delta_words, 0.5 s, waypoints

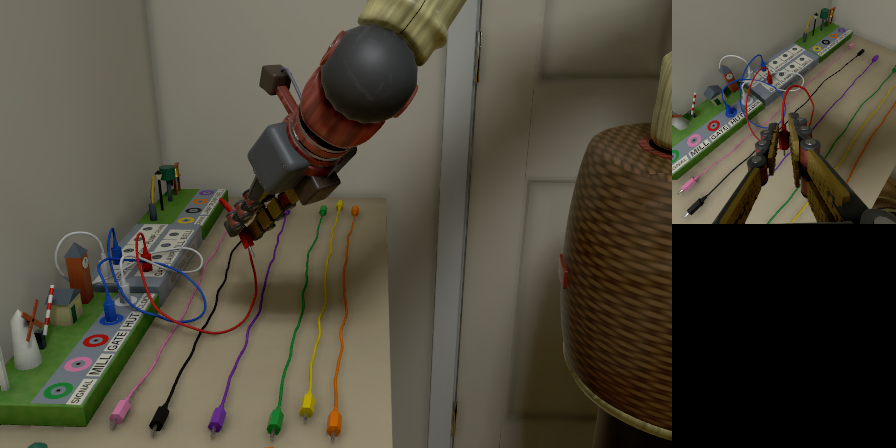R -109 279 729, -49 68 54, 73 0 68, 13. Base. Camera 433, 0 36 93, 100 1 0

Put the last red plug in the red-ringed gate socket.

R left 75 up 4 near 42 tipaway 13 ccw 25 tipleft 19 close 13 B500500500
